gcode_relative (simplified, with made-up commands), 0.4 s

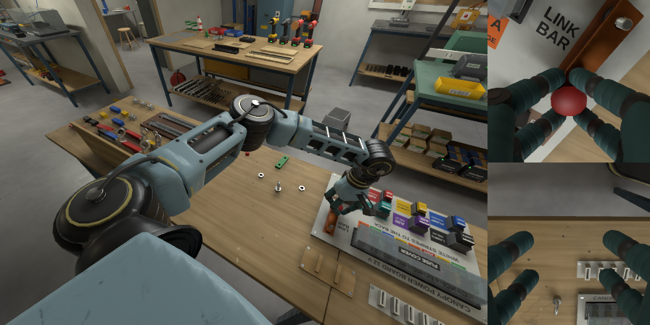R 330 -401 1068, 0 0 -100, -28 96 0, 54, tips 18 -35 131, 19 35 131, -19 35 131, -19 -35 131. L 537 71 932, 0 2 -100, -76 65 1, 2, tips 19 8 131, 19 -11 131, -19 -10 130, -19 12 131. Base. Head 46 46. Camera 108 57 1455, 48 50 -72, 72 -69 0

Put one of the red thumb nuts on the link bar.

T1 G91 G1 X0.0 Y0.0 Z0.0 A0.0 B0.0 C0.0 S54.3
T2 G91 G1 X0.0 Y0.0 Z-0.4 A0.1 B0.0 C19.4 S15.9
T2 M100 (thumb) 0.7 9.8 0.7
T2 M100 (index) 0.0 -8.6 0.8
T2 M100 (middle) 0.0 -7.4 0.9
T2 M100 (ring) 0.0 6.4 0.6
